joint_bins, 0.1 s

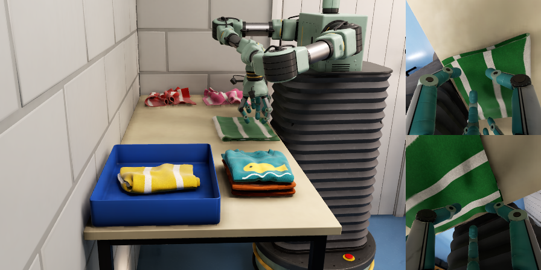R joints 92 15 -106 128 -119 89 57, 297 -26 71, -11 0 -99, -87 -49 9, 52, tips 0 -34 147, 30 17 147, -30 17 147. L joints 80 40 -91 133 -131 108 68, 334 152 76, -8 0 -100, 98 16 -8, 53, tips 0 34 146, 30 -17 147, -30 -17 147. Torso joints 328. Base. Camera 685 1628 506, -10 -94 -31, -100 10 1

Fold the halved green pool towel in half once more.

130 127 127 128 129 126 117 94 128 128 128 128 128 128 128 128 128 128 129 129 126 127 128 130 95 128 128 128 128 128 128 128 128 128 128 128 128 128
